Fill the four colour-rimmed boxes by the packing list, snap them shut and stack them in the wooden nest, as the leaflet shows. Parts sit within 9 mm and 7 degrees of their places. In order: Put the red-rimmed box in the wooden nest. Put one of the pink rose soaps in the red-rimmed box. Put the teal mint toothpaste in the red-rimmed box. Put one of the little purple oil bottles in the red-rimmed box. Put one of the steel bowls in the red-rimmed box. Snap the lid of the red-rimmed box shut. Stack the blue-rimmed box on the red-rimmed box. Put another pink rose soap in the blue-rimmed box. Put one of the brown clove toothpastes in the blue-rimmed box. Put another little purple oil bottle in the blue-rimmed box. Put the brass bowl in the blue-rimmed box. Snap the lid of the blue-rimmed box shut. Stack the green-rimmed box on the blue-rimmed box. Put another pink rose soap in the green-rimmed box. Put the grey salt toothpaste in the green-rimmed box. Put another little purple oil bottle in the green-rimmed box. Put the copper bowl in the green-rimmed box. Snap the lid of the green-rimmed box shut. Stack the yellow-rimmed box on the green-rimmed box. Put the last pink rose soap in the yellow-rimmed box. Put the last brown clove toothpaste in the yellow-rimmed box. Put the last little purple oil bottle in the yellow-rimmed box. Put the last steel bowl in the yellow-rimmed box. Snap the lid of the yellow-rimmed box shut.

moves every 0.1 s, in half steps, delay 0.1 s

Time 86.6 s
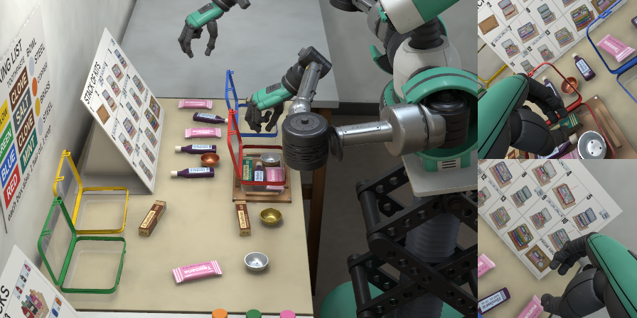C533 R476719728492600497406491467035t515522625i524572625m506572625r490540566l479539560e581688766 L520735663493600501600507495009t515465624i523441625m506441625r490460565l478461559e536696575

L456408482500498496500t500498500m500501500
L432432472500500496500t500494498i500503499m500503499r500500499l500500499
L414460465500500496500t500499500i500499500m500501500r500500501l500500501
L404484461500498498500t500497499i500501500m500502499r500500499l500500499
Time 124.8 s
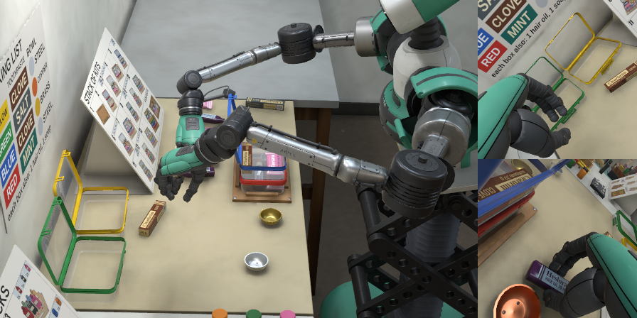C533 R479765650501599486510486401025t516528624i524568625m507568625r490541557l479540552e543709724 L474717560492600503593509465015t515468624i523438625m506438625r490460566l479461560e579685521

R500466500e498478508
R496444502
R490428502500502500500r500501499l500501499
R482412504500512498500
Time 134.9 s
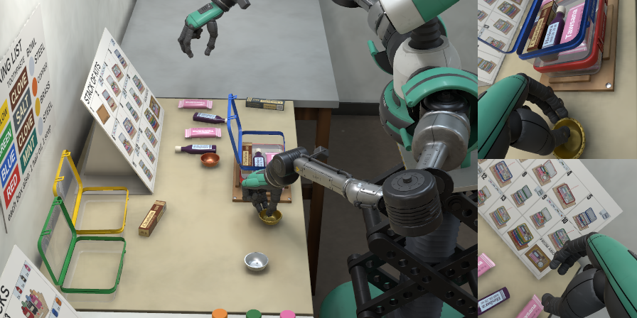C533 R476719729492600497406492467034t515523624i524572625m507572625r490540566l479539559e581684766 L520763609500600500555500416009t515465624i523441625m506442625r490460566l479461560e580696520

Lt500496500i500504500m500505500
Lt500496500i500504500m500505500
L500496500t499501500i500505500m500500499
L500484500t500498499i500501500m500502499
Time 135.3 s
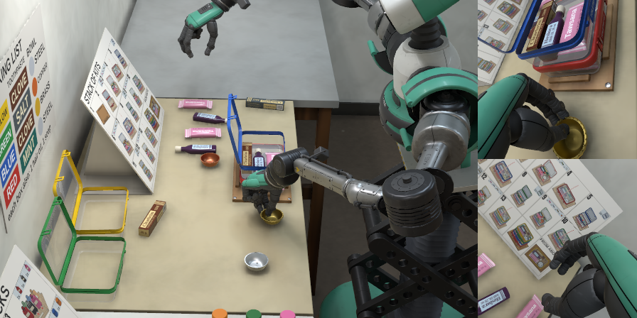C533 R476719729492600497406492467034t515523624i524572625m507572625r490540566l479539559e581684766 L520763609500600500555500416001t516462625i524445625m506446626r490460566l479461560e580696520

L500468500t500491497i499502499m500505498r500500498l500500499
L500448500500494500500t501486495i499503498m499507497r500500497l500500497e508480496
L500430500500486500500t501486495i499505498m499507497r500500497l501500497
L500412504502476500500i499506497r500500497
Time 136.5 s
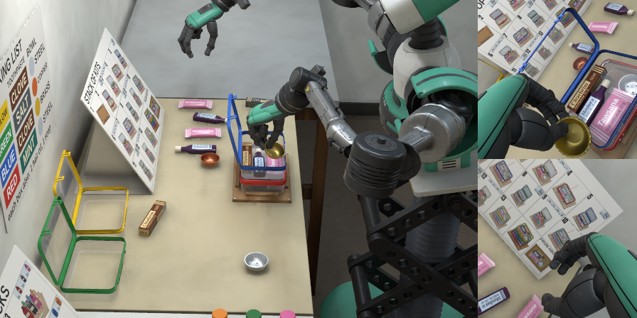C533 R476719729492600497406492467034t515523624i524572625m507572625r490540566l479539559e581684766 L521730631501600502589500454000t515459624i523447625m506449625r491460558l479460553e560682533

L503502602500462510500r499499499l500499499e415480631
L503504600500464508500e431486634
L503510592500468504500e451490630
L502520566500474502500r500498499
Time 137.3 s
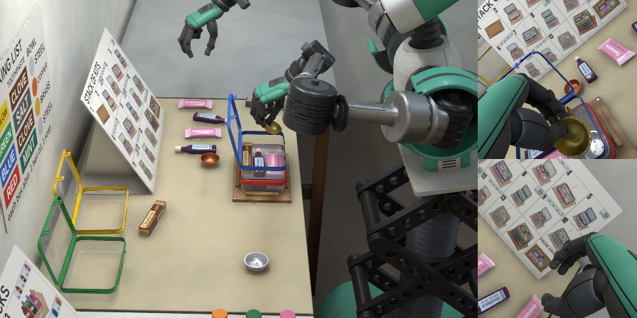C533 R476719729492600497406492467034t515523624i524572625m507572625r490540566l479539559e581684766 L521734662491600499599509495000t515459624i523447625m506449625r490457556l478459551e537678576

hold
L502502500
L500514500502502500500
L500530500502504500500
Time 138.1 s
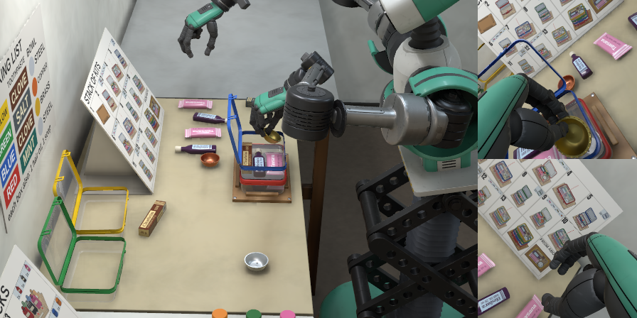C533 R476719728492600497406492467034t515523624i524572625m507572625r490540566l479539559e581684766 L521742663491600501599509494000t515459624i523447625m506449625r490457556l478459551e537682576

L502528500e498506504
L502518500t500491497i499505498m500504498
L502510500t500497499i500502499m500502499
L504504500t500501500i500500499m500500499
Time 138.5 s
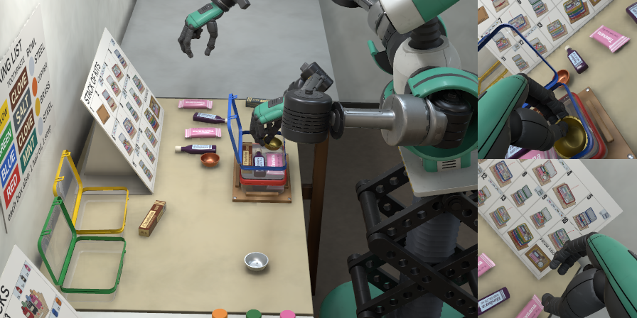C533 R476719729492600497406492467034t515523624i524572625m507572625r490540566l479539559e581684766 L521748663491600501599509494000t515459623i523446625m506448626r490457556l478459551e536684577

Lt500502500i500500499m500500499
L502498498t500501500i499501500
L498492500t500501500i499500500
L494488500t500504500i500497500m500497500
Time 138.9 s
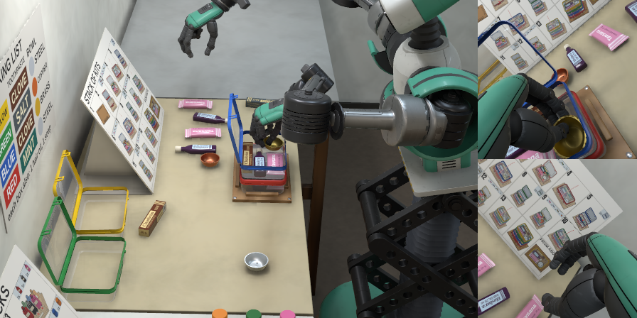C533 R476719729492600497406492467034t515523624i524572625m507572625r490540566l479539559e581684766 L522749663491600501599509494000t516461624i524444625m506447625r490457556l478459551e536684577

L494480500t500507500i500495500m500491500r500501502l500501503
L496476500m500492500r500502506
L498482500t500502500m500496500r500501504l501502504
Lt500500501l501501504
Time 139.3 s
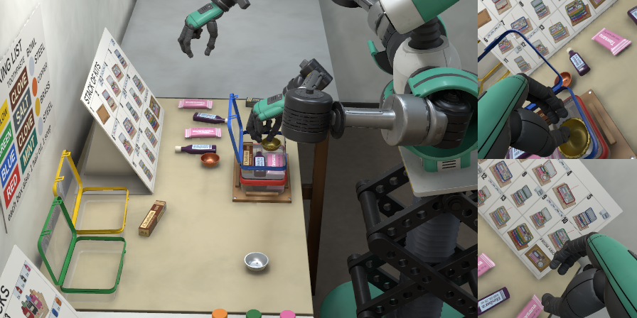C533 R476719729492600497406492467034t515523624i524572625m507572625r490540566l479539559e581684766 L521745663491600501599509494012t516467624i523440625m506440625r490458559l478459553e537683576

Lr500500502l500501504
Ll500500504
L502496500r500500502l500500502
L500472500r500500502
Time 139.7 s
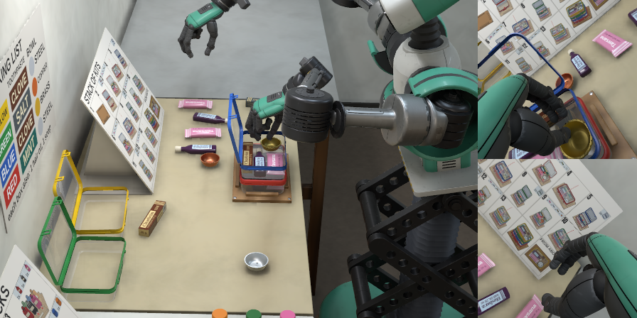C533 R476719729492600497406492467034t515523624i524572625m507572625r490540566l479539559e581684766 L520744663491600501599509494013t516467625i523440625m506439625r490459562l478461558e537683576

L500444500500500498500t499499500r500501503
L498416500i501501500m500501500r500500502e508460492
L496398500500498496500t500498500i501502500m500502500r500501502e510454492
L494390498t500495499i500501500r500500501e512454492
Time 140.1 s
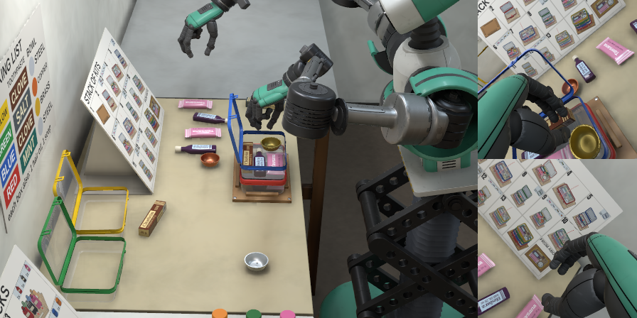C533 R476719729492600497406492467034t515523624i524572625m507572625r490540566l479539559e581684766 L520733663492600501599508494012t515466625i523440625m506440625r490459565l478461559e538678575

L486394494500498496500t500498500i500502500m500502500e512460490
L464404486500500496500t500497499e512464486
L442420478500500496500t501494498i499504499m500503499r500500498l501500499
L422448471500498496500t500499500i499500500m500501500r499500500l501500500
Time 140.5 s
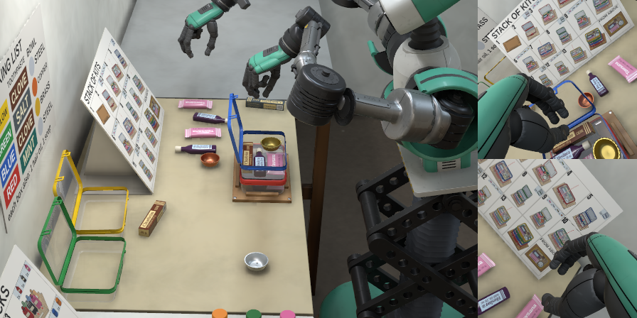C533 R476719729492600497406492467034t515523624i524572625m507572625r490540566l479539559e581685766 L517711661495600500600505495006t515463624i524442625m506442625r490460566l478461559e540669573

L408476463500498496500t500497499i499502499m500502499r500500499
L402496461t499502501i501500500m500501500r500500501l500500501
L410508465500500498500t500498501i501503501m500504501e500512486
L436522474500498498500
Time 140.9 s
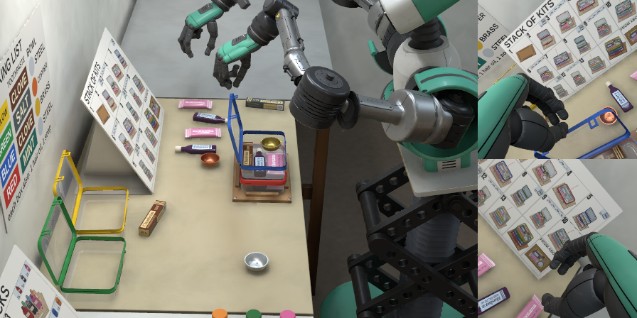C533 R476719729492600497406492467034t515523624i524572625m507572625r490540566l479539559e581684766 L499704654499600500600501496001t515460623i523444624m506444624r490460565l479461559e541670569

L464538486t500496500i500505500m500505500
L492574494t500497499i499503499m500502499
L512596498500500500500t500492497i499505498m500504498r500500498l500500498
L534564498t501487496i498506498m500506497r500500497
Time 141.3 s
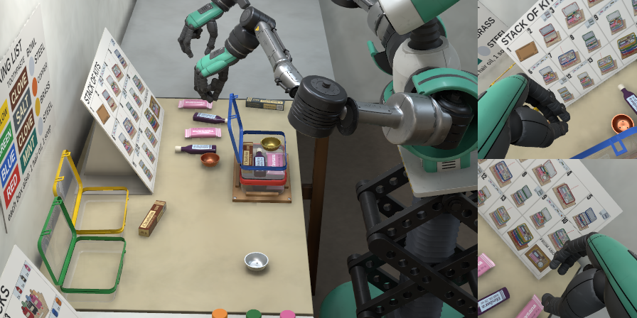C533 R476719729492600497406492467034t515523624i524572625m507572625r490540566l479539559e581685766 L489713651500600500600500496000t515458624i524448625m506448626r490460566l479461560e540675567

L554512498t500496499i500502499m500502499r500500497l501500497e506496486
L566484500r500500497e510480484
L572484500r500500497l501499498
L574494500i499502500r500499498l500499498
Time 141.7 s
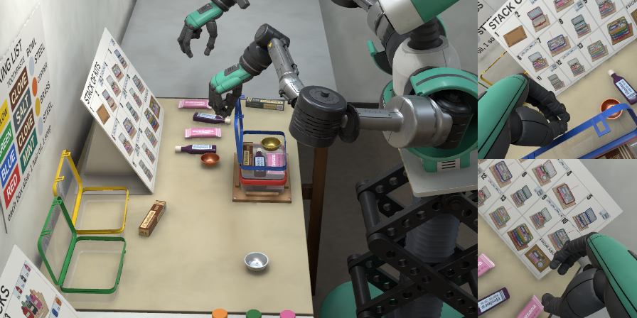C533 R476719728492600497406492467034t515523624i524572625m507572625r490540566l479539559e581684766 L499720650500600500600500496000t515457624i524448625m506448625r490460563l479461556e541676564

L572502500
L570514500
L568526500
L564536500e498506500
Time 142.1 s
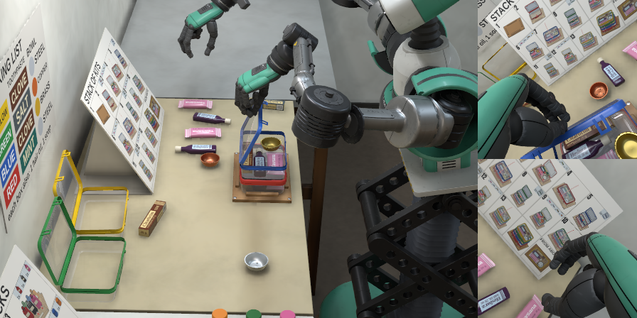C533 R476719729492600497406492467034t515523624i524572625m507572625r490540566l479539559e581684766 L515721650499600500600501496000t515457624i524448626m506448625r490459561l479460555e542676562

L558544500e496510504
L548552500e494518506
L538558498e494520508
L528550498500500498500
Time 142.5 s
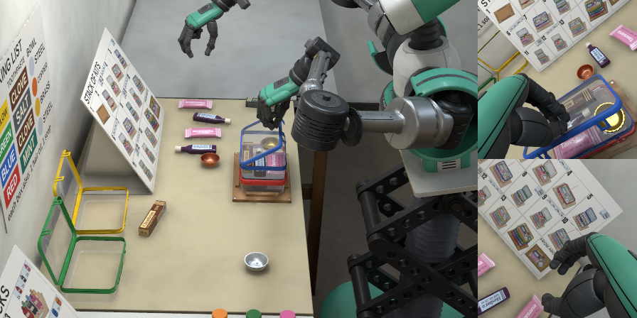C533 R476719729492600497406492467034t515523624i524572625m507572625r490540566l479539559e581685766 L527730650499600500600501496000t515457624i524448626m506448625r490459561l479460555e541678562

L518540500
L510528500
L504520500
L502516500
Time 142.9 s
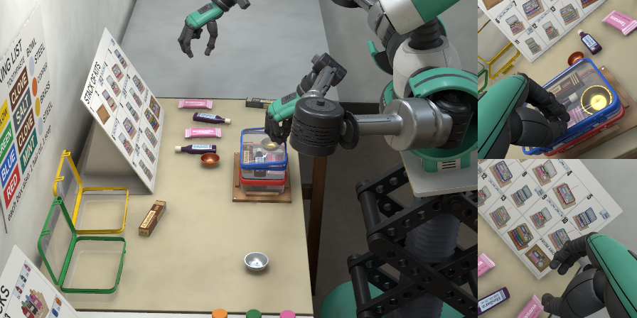C533 R476719729492600497406492467034t515523624i524572625m507572625r490540566l479539559e581685766 L531739649500600501600500497000t515457624i524448626m506448625r490459561l479460555e540682563

L502514500
L502510500
L500508500
hold
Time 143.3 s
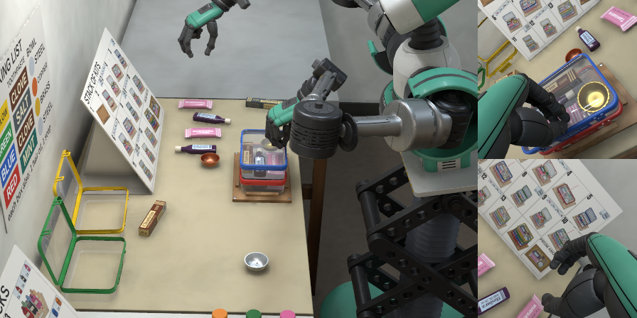C533 R476719728492600497406492467034t515523624i524572625m507572625r490540566l479539559e581684766 L531742649500600501600500496000t515457624i523448626m506449625r490459561l479460555e540684564

Lt501494498i500502499m500503499
Lt501489496i499505498m499505498r500499499
Lt502486495i499506497m499506497r500499498l500499498
L502504498r500500497
L496486494498500500500r499499497l500499498
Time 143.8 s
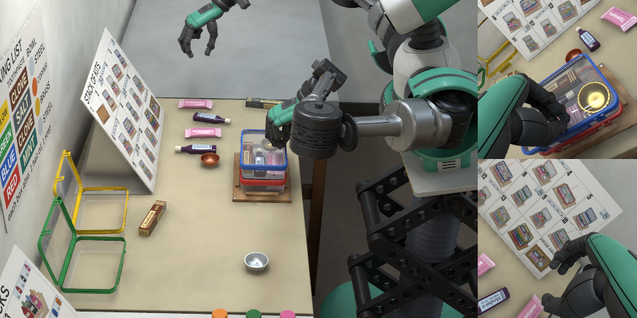C533 R476719728492600497406492467034t515523624i524572625m507572625r490540566l479539559e581685766 L531742649500600501600500496000t515456624i524449625m506450625r490458559l479459553e540684563

L486468484498500502500t501488495r499500498
L462468460500500506500t501493497i498504499m500503498r500500501l501501501e524480452
L444486434500500508500t500500499i499500500m500499500r500500504l500500503
L433498422500500508500t500506500i500496500m501495500r500503505l500501504
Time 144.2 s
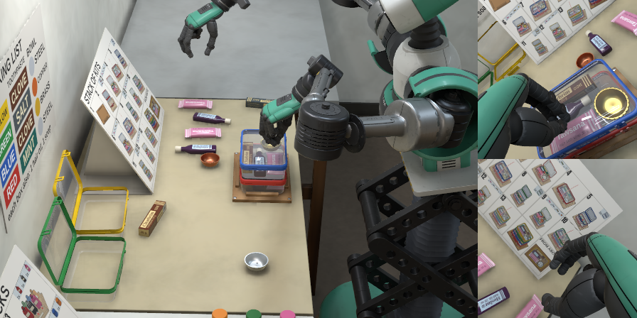C533 R476719729492600497406492467034t515523624i524572625m507572625r490540566l479539559e581684766 L525737644497600500600503496000t515456624i524448625m506449625r490458558l479459553e542681558

L431506422500498508500t500505501i500497500m501496501r500501506
L429508422500498508500t500506501i500496500m500496501r500501505
L431510424500500508500i500497500m500497500l500500502e548508438
L433510424500500510500t500503500
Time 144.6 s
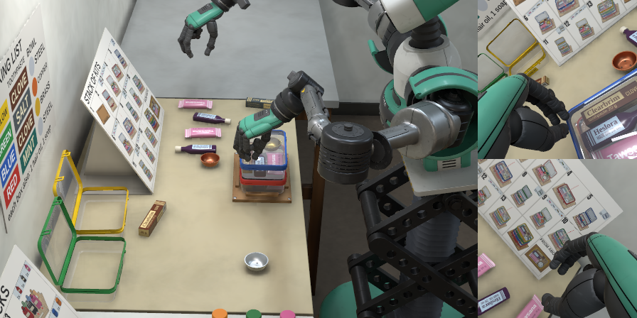C533 R476719729492600497406492467034t515523624i524572625m507572625r490540566l479539559e582684766 L510738627492600500600508497003t515462624i524445625m506444626r490460565l478460556e552683542

L433508422500498510500t500502500i500498500m500498500
L433510422500498508500l501500501
L431510424500498508500t500501500i500498500m500498500
L431510424500498510500t500501500m500499500l500501501
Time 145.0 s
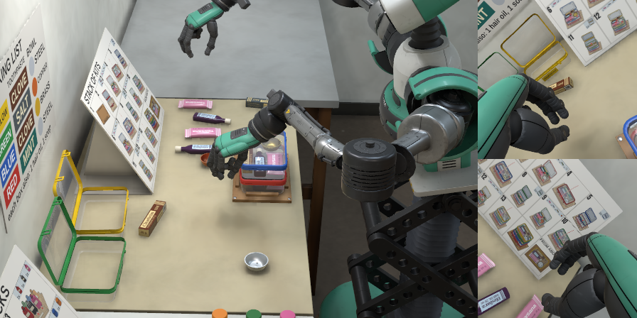C533 R476719728492600497406492467034t515523624i524572625m507572625r490540566l479539559e581684766 L495740611486599500599514498007t515464624i524442625m506442625r490460566l479460558e561686532

L433510422500500510500t500502500m500499500l500501501e528506480
L433512422500500508500i500499500m500499500e524502482
L434510424500498510500i500499500
L433510424500498510500m500499500
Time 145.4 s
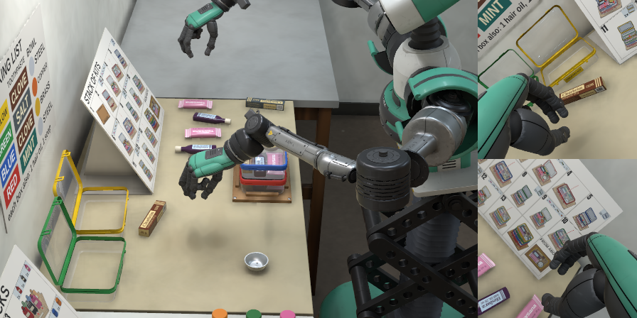C533 R476719728492600497406492467034t515523624i524572625m507572625r490540566l479539559e581684766 L480743595481598500598519498011t515466624i524441625m506441625r490460566l478461559e567688527

L433510424500498510500t500501500i500498500m500498500
L433512424500498508500
L434512424498500508500t500502500
L431510424498500510500e492502506
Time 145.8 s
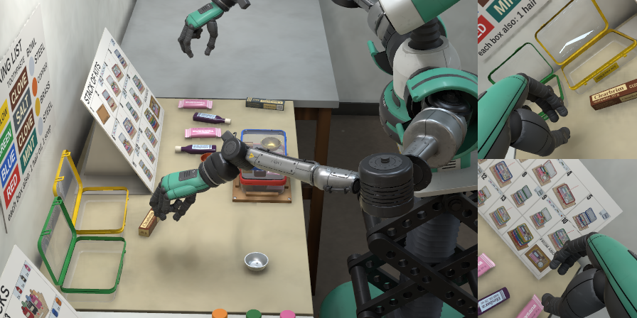C533 R476719728492600497406492467034t515523624i524572625m507572625r490540566l479539559e581685766 L465745579475597500597525499013t515467624i524439625m506439625r490460566l478461559e569690526

L434510426500498510500i500499500m500499500e486500510
L436508428500498510500
L442512434500498508500t500501500m500499500
L450508446500498508500
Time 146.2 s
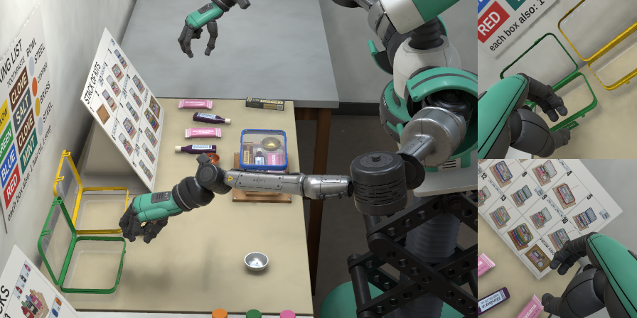C533 R476719729492600497406492467034t515523624i524572625m507572625r490540566l479539559e581684766 L450747563469595499595531499016t515468624i524438625m506438625r490460566l478461559e566691528

L462504460
L480500478500500504500
hold
hold
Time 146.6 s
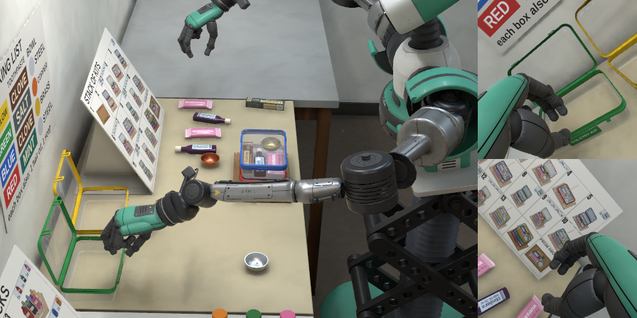C533 R476719728492600497406492467034t515523624i524572625m507572625r490540566l479539559e581684766 L443748556466594500594533499017t514469624i524438625m506437625r490460566l478461559e562692531

hold
hold
hold
L496518504500502500500
L492538508500504500500
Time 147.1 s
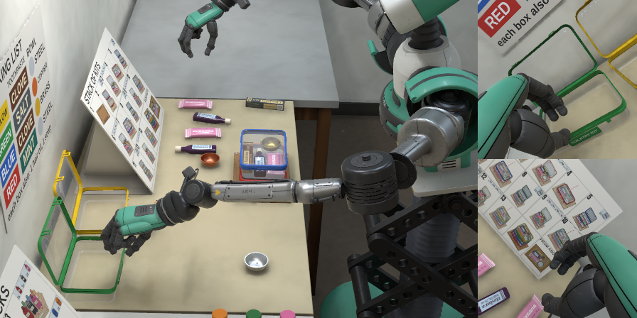C533 R476719729492600497406492467034t515523624i524572625m507572625r490540566l479539559e581684766 L443748556466594500594534500017t514469624i524438625m506437625r490460566l478461559e562692531

L492544506500504500500
L496536502
L502528500
L502522500t501497500i500502500m500503500
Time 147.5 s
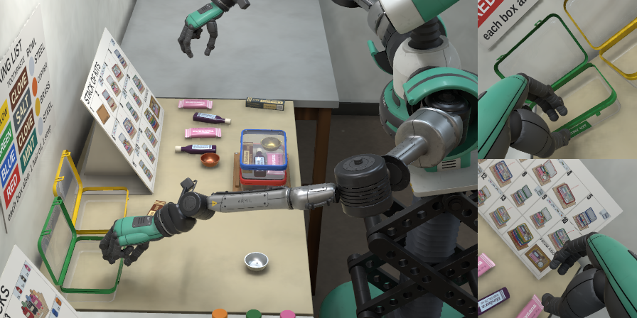C533 R476719729492600497406492467034t515523624i524572625m507572625r490540566l479539559e581684766 L442757557466594500594534497017t514469624i524438625m506437625r490460566l478461559e560696533

L502514500t501495500i500504500m500505500
L500506500i500504500m500505500
L500502500t500496500i500504500m500505500
Lt500496500i500504500m500505500
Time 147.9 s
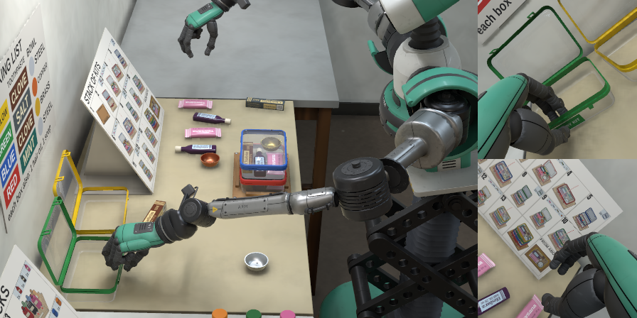C533 R476719728492600497406492467034t515523624i524572625m507572625r490540566l479539559e581684766 L442760557466594501594534498009t515465624i524441625m506441625r490460566l478461559e560697533

Lt500496500i500504500m500505500
Lt500496500i500505500m500505500
Lt499500500i500505500m500501499
Lt500495498i499502499m500503498
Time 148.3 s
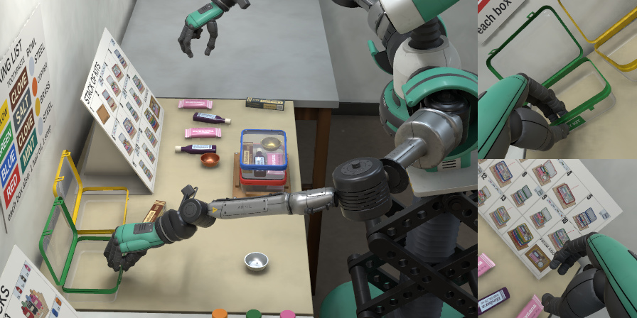C533 R476719729492600497406492467034t515523624i524572625m507572625r490540566l479539559e581684766 L442760557466594501594534498001t515462625i524445626m507446626r490460566l478461559e560697534

L500492498t501487495i498504497m499506496r500499498l501500498
L500476498t502480492i498507496m499509495r500500497
L500454500t502480492i498508496m499510495r500500497l501500497e504472494
L500432502t502482493r500500497
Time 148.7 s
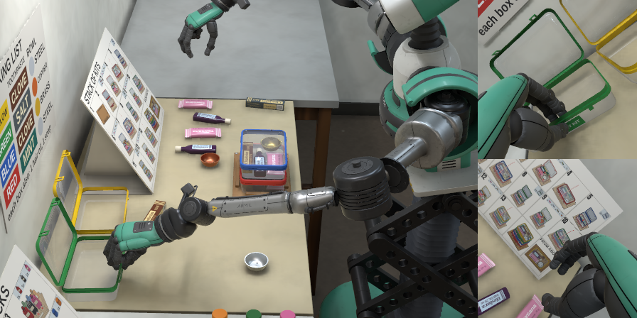C533 R476719728492600497406492467034t515523624i524572625m507572625r490540566l479539559e581684766 L442758557466594500594534498000t515460624i524446625m506446625r490460564l479461558e560696533

L502414506i498509497r500500497l501500498
L506402510502500500500r500500497l500500498
L518404524r500500497l500500498
L534418548e526466484
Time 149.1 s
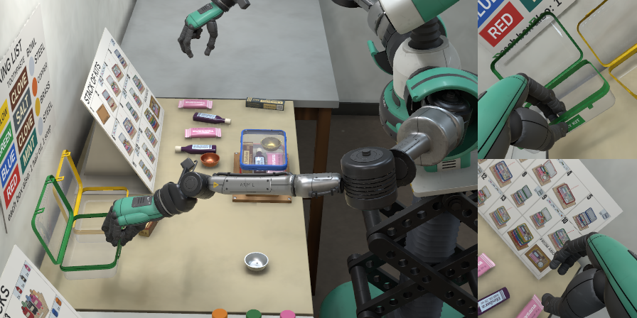C533 R476719729492600497406492467034t515523624i524572625m507572625r490540566l479539559e581684766 L442741558466594501594534498000t515460624i524446625m507446625r490460561l479461555e562689531

L548438568r500499497l500499498
L559458578500502498500
L563474584
L565482586r500499499l500499499
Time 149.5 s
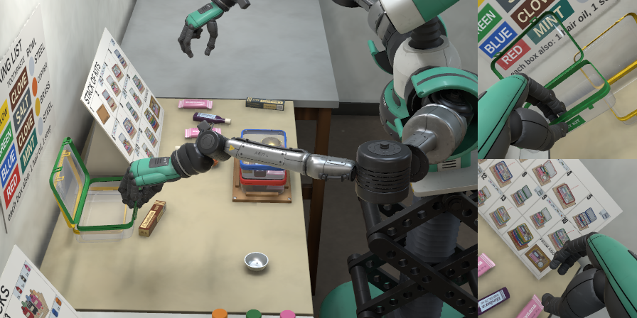C533 R476719729492600497406492467034t515523624i524572625m507572625r490540566l479539559e581684766 L452727570466594501594534497000t515460624i524446625m507446625r490459558l479460552e567684528

L565486588
L565490590e498490502
L567494590502502498500i497509496r499499499l500499499e490490508
L567496590e486492510
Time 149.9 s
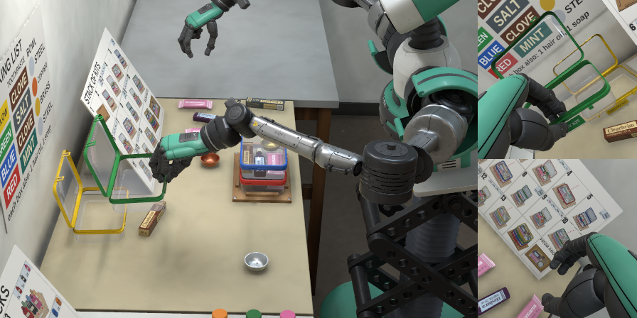C533 R476719728492600497406492467034t515523624i524572625m507572625r490540566l479539559e581684766 L466724588466594501594534497000t515460624i524446625m507446625r490459557l478459552e568683527

L565498588e476492520
L565498588e470486526
L567500590
L567502588
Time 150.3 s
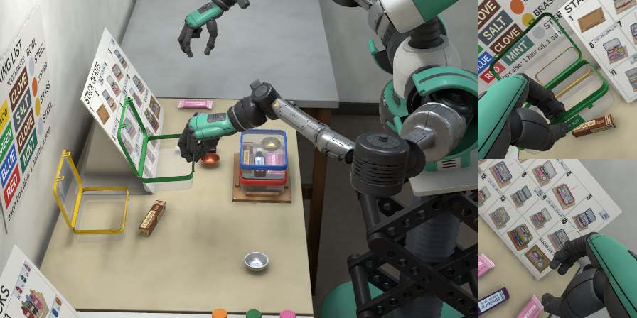C533 R476719728492600497406491467034t515523624i524572625m507572625r490540566l479539559e581684766 L481723607466594502594534497000t515460624i523446625m507447625r490458556l478458551e564681530

L565498588500500498500
L567500588e452484550
L567500588e450480560
L565502588e448486570
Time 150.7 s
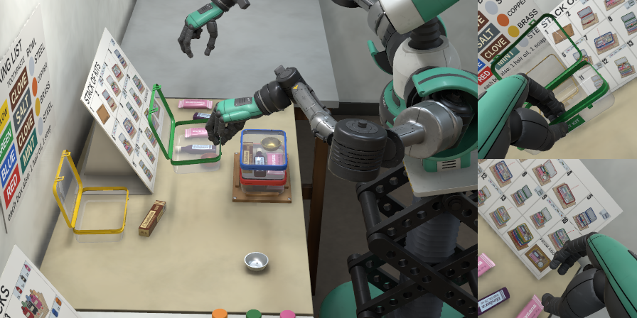C533 R476719728492600497406492467034t515523624i524572625m507572625r490540566l479539559e581684766 L495723625466594502594534497000t515460624i523446625m507447625r490458556l478458551e555679539

L565504586e451488576
L563506580e457488578
L550512568500502498500
L536522548
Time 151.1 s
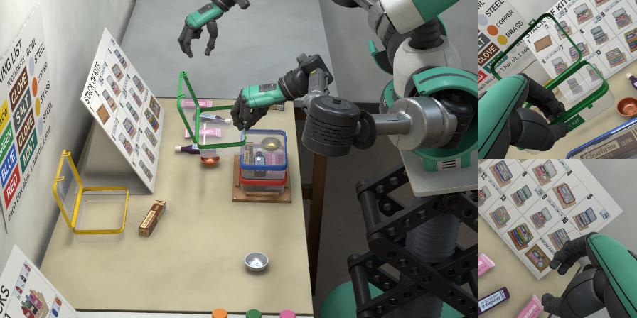C533 R476719729492600497406492467034t515523624i524572625m507572625r490540566l479539559e581684766 L509725643466594502594534497000t515460624i523446625m507447625r490458556l478458551e544676556

L522522526
L508510510
hold
hold
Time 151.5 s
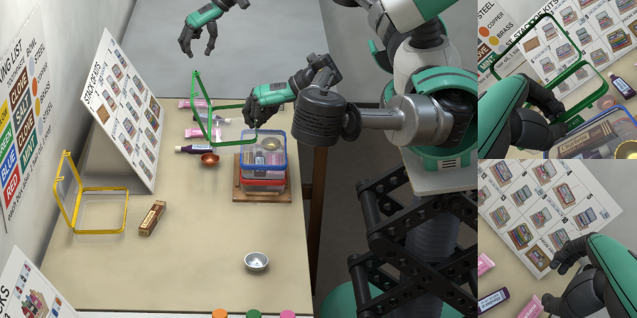C533 R476719729492600497406492467034t515523624i524572625m507572625r490540566l479539559e581684766 L514728650467594502594533496000t515460624i523446625m507447625r490458556l478458551e541677564

hold
B495500500
B483501500
B468501500
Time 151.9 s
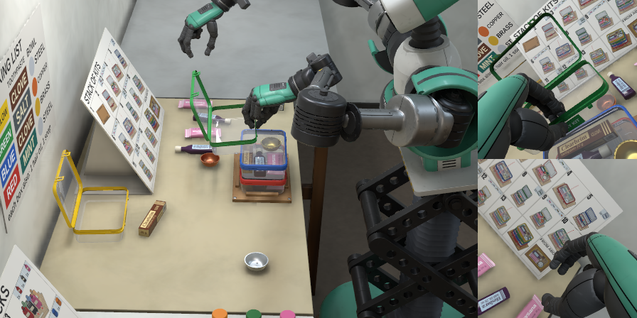C533 R476720729492600497406492467034t515523624i524572625m507572625r490540566l479539559e582684766 L515728650467595502594533496000t515460624i523446625m507447625r490458556l478458551e541677564

B460501500
B462501500
L504498500500500502500 B473501500
hold
